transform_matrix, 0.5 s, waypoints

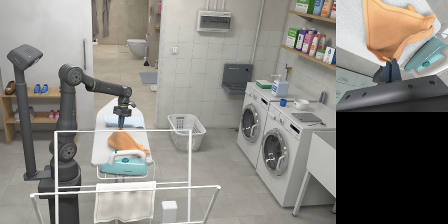R 341 227 1046, -11 -18 -98, 79 -61 2, 4. Camera 296 -1569 1928, 17 90 -39, 98 -16 7
matrix: 0.603 0.790 -0.113 0.341 0.769 -0.613 -0.183 0.227 -0.214 0.023 -0.977 1.046; gripper: 0.004

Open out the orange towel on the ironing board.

matrix: 0.694 0.714 0.096 0.283 0.708 -0.700 0.094 0.155 0.134 0.002 -0.991 1.002; gripper: 0.000
